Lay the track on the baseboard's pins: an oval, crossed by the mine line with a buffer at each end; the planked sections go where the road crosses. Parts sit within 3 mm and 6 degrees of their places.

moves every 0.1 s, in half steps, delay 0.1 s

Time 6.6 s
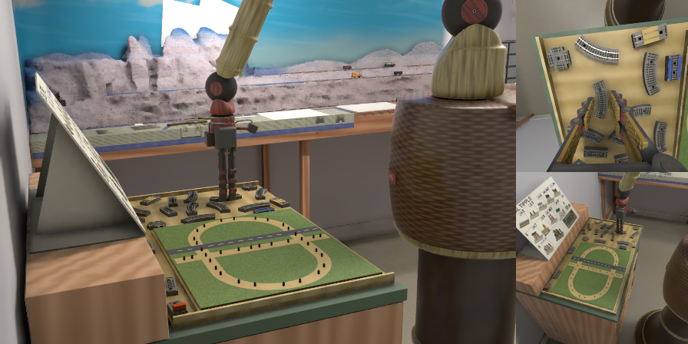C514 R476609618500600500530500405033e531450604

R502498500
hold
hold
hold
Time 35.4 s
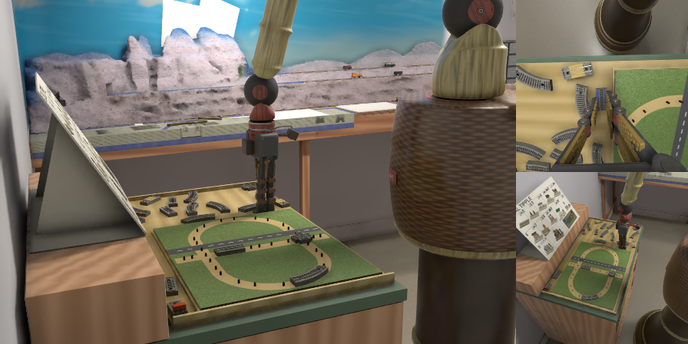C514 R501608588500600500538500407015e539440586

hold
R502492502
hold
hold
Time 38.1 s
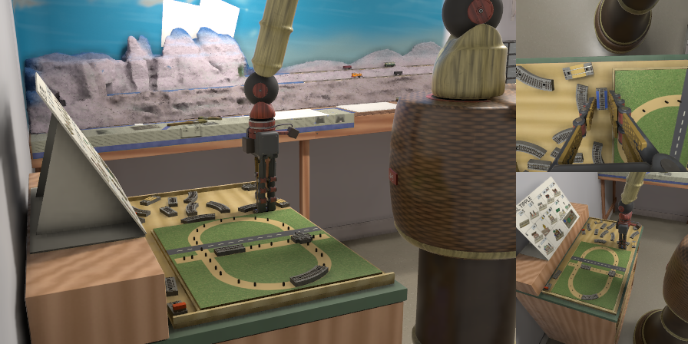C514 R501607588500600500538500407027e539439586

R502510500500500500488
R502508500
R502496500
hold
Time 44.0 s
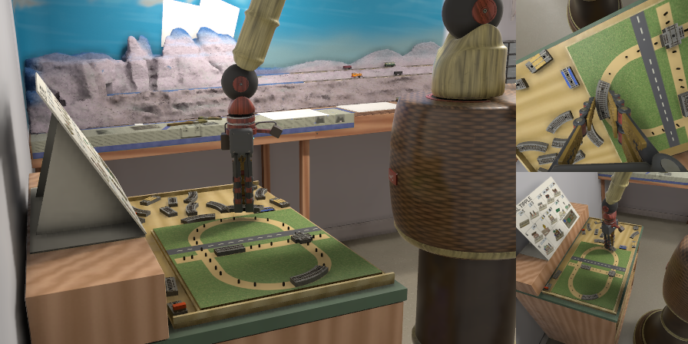C514 R490602569500600501499501400026e538439573

hold
hold
hold
hold
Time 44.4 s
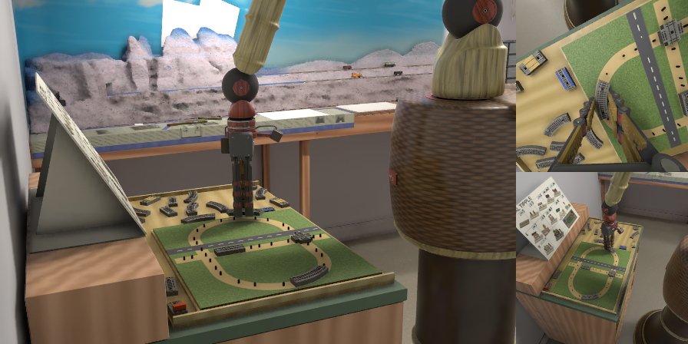C514 R490603569500600500498500400026e538439574

hold
hold
R503496505
hold
hold
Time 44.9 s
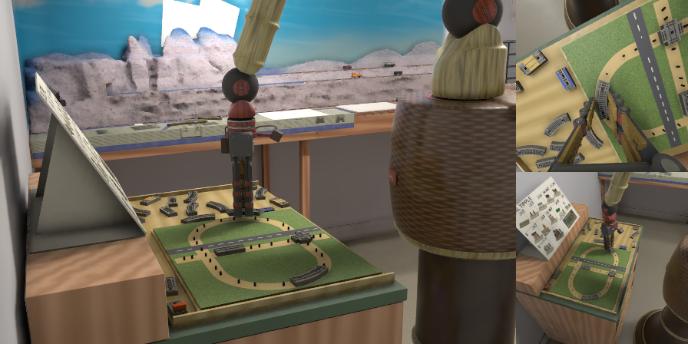C514 R490603569500600500498500400026e538439574

hold
R502498500
R500500500500498500500
R500504502
R502508502500498502500
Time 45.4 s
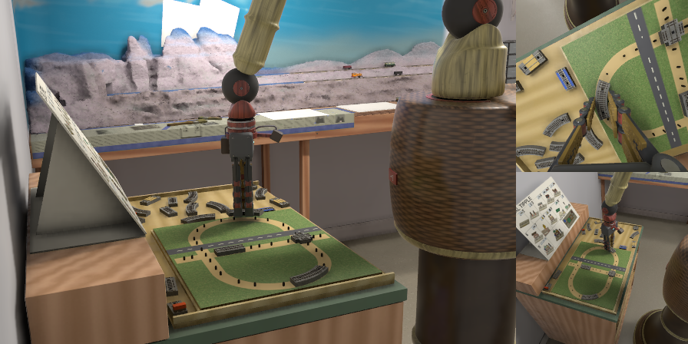C514 R490603569500600500499500400026e537440574

R503508503
R503508503
R502508502
R502506500
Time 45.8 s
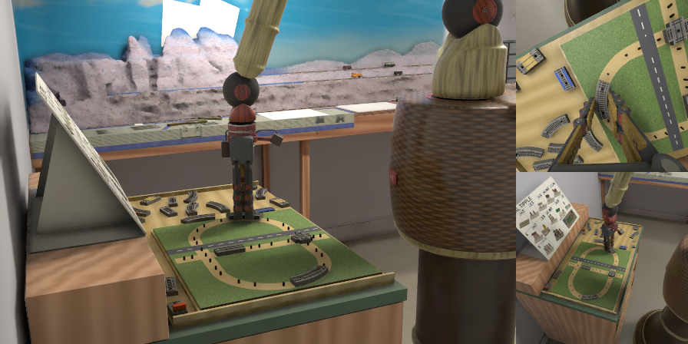C514 R490606569499600500499500400026e536442574

hold
hold
R502496500500500500510
R502496500500500500507
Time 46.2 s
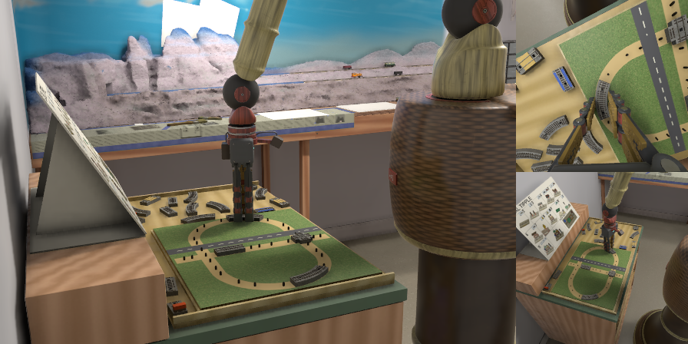C514 R490606569499600500499500400026e536442573

hold
hold
hold
hold
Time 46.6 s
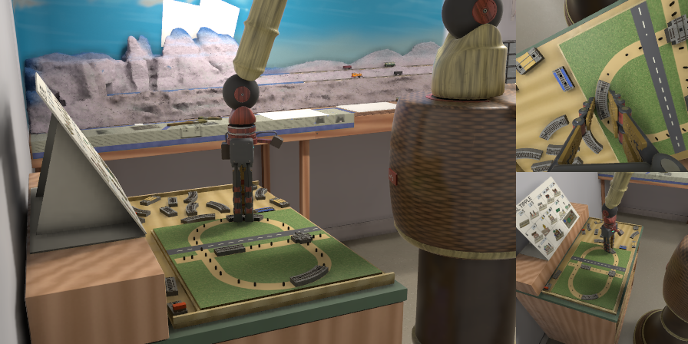C514 R490606569499600500499500400033e536442573

hold
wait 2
R502488502
R503478505
R508466512500494500500
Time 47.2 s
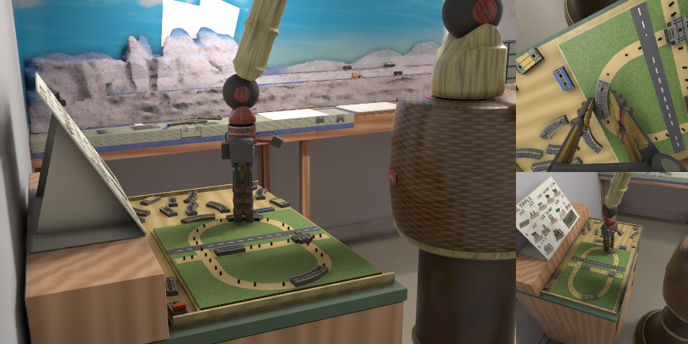C514 R490605569499600500499500400033e537440574

R515462524500486500476
R525468543500476500500
R536482557500470500500
R539496564500468500500
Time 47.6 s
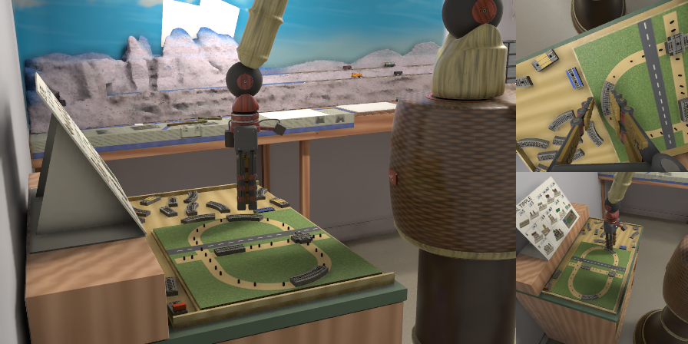C514 R494599575499600500512500401033e541435579

R538506562500468498500
R531520552500472498500
R524530538500476500500
R514528521502486500500
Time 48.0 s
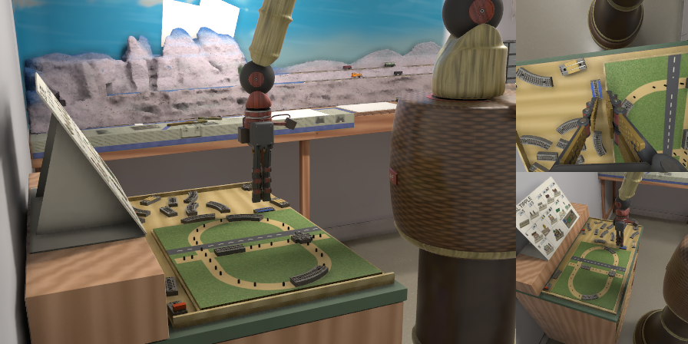C514 R501602587500600499533499406008e541436586

R504518509502494500500
R504508501
R504502501
hold
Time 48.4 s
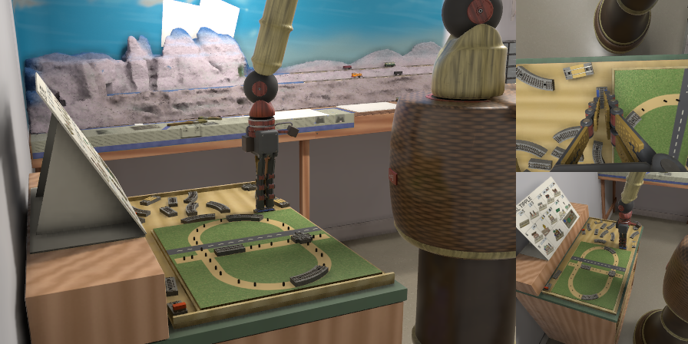C514 R502606588500600500537500407008e540438586

hold
R502498500
R502502500
R504504501
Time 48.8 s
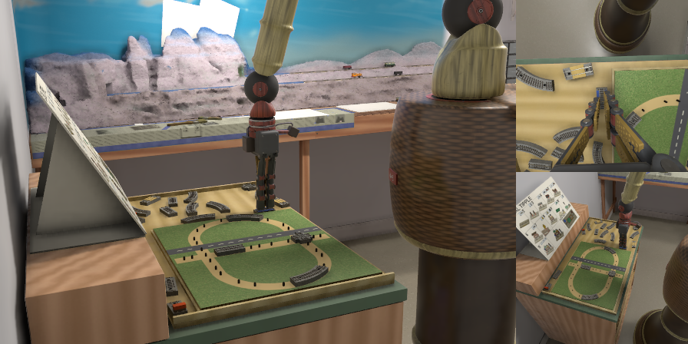C514 R502606588500600500537500407008e540439586

R504504501
R504502501
R502502500
R502504500
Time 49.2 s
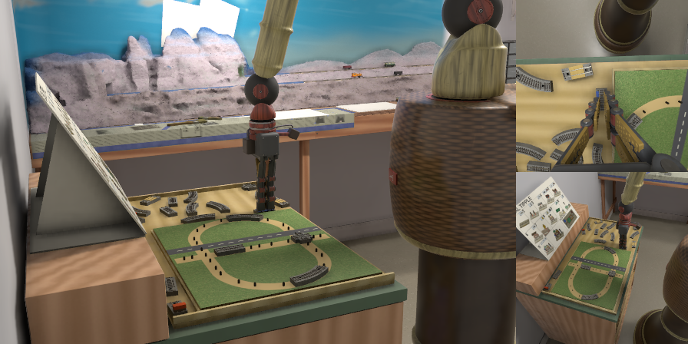C514 R502607588500600500537500407008e539439586

R502496500
hold
hold
hold
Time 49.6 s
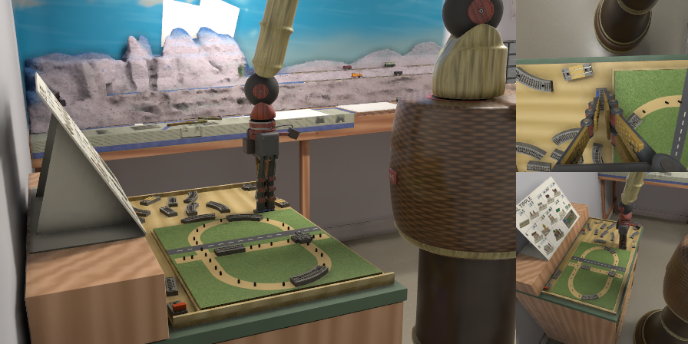C514 R502607588500600500537500407008e539439586

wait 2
R502498500
R502500502
R501500504
R501500506
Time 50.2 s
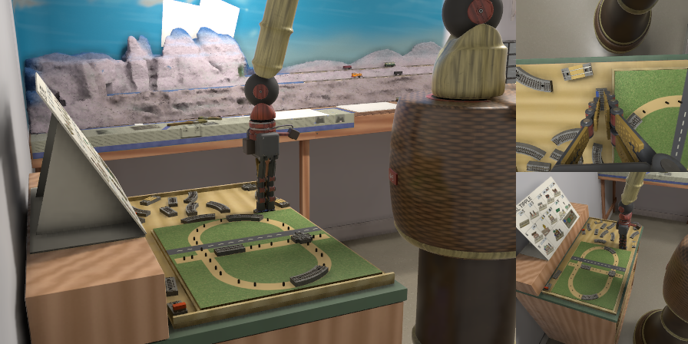C514 R502607588500600500537500407008e539440587

R500500508
R500500510
R497500512
R497500512
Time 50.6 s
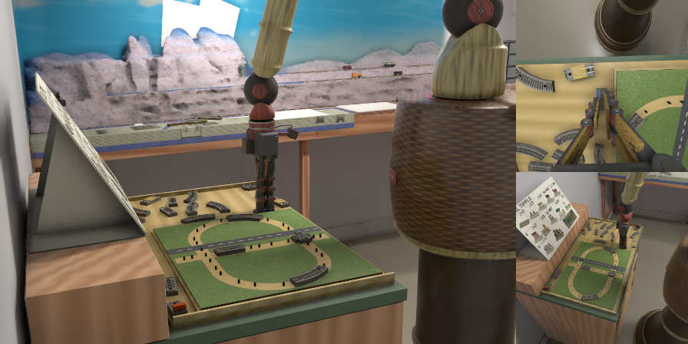C514 R501607590500600500537500407008e539440588

R498500510
R501500506
R501500504
hold
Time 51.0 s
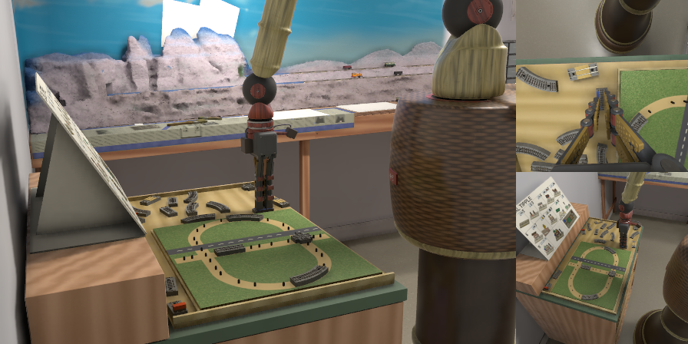C514 R501607591500600500537500407008e539440588

hold
R502494502
R502488502
R502482502
R502482500
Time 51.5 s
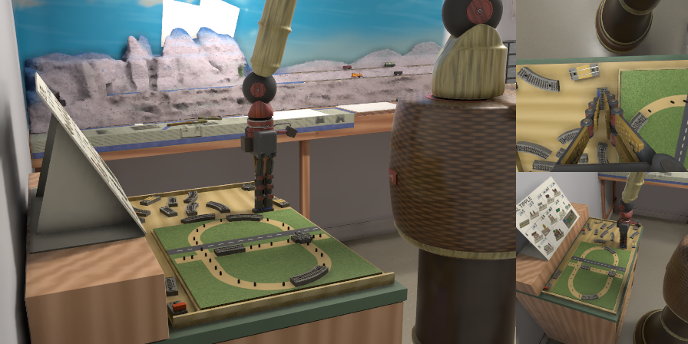C514 R501606592500600500537500407008e539439589

hold
R502494500500500500525
R502500498
R500504498
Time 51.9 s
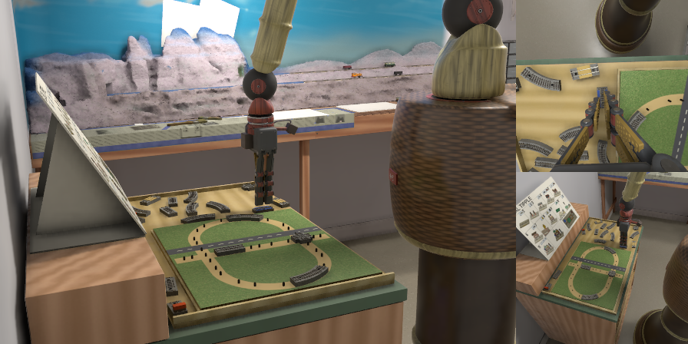C514 R501605591500600500537500407008e540438588

R500506498
hold
R502498498
hold
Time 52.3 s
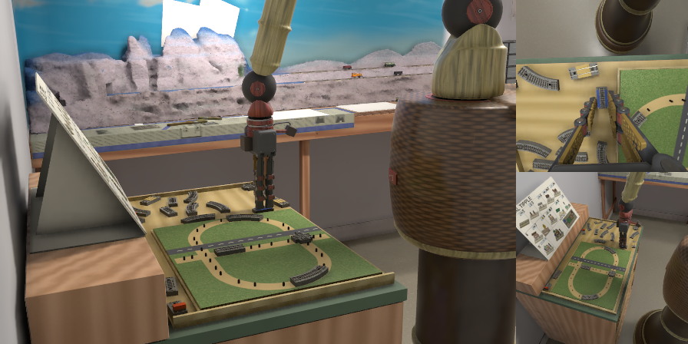C514 R500606591500600500537500407032e540439588

hold
R502498502
hold
hold
hold
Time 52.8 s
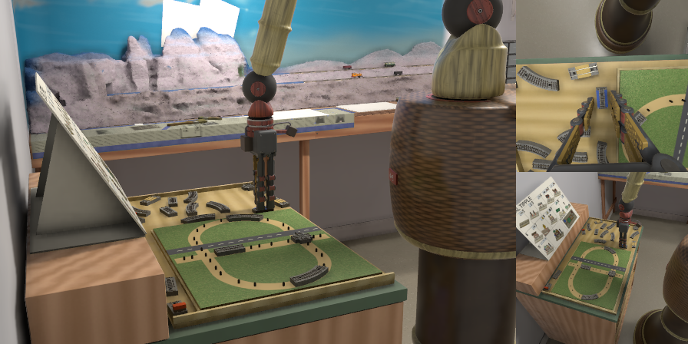C514 R501606591500600500537500407033e540439588

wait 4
R502498500500498500500
R504504501500496500500
R506508501500496500500
R504510501
R502508500500498500483
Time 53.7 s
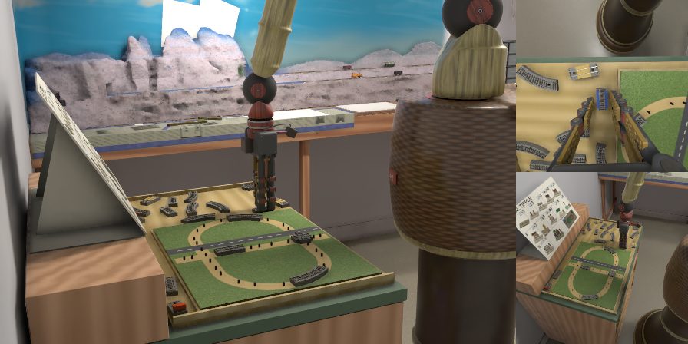C514 R501607591500600500539500408033e539440588

R502506500
R502502500
hold
R502498500
